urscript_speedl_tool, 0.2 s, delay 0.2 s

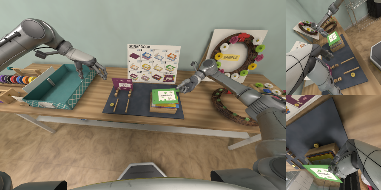R 226 449 452, -90 5 -43, 7 100 -3, 0, tips 17 43 134, 18 56 135, 7 49 68, -11 47 60. L -266 321 412, 0 100 0, -100 0 -8, 104, tips 9 10 133, 25 -113 135, 7 -112 135, -11 -44 71. Base. Head -3 48. Camera 569, 0 75 67, 100 0 0

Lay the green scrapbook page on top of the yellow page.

speedl(in_tool([-0.005, 0.019, -0.002, 0.05, 0.02, -0.02]), a=5) # right
rq_move(255) # right
set_thumb([0.000, 0.000, 0.000]) # right
set_index([0.000, 0.000, 0.000]) # right
set_middle([0.000, 0.000, 0.000]) # right
set_ring([0.000, 0.000, 0.000]) # right
speedl(in_tool([0.000, 0.000, 0.000, 0.00, 0.00, 0.00]), a=5) # left
rq_move(0) # left
set_thumb([0.000, 0.000, 0.000]) # left
set_index([0.000, 0.000, 0.000]) # left
set_middle([0.000, 0.000, 0.000]) # left
set_ring([0.000, 0.000, 0.000]) # left
set_base([0.000, 0.000, 0.00])
set_head([0.00, 0.00])
